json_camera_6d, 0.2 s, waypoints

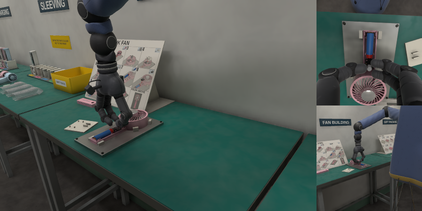R -138 61 799, 7 92 37, -72 -21 66, 9, tips 0 -17 159, 15 12 159, -15 17 161. Base. Camera 376, -7 -93 -36
{"arm": {"position": [-0.138, 0.061, 0.799], "rotation": [-0.694, 0.317, -0.646, -0.716, -0.212, 0.665], "gripper": 0.009, "thumb": [0.000, -0.017, 0.159], "index": [0.015, 0.012, 0.159], "middle": [-0.015, 0.017, 0.161]}, "base": [0.000, 0.000, 0.000]}

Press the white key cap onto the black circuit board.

{"arm": {"position": [-0.138, 0.062, 0.800], "rotation": [-0.694, 0.317, -0.647, -0.716, -0.212, 0.665], "gripper": 0.012, "thumb": [0.000, -0.018, 0.159], "index": [0.015, 0.015, 0.159], "middle": [-0.015, 0.017, 0.160]}, "base": [0.000, 0.000, 0.000]}
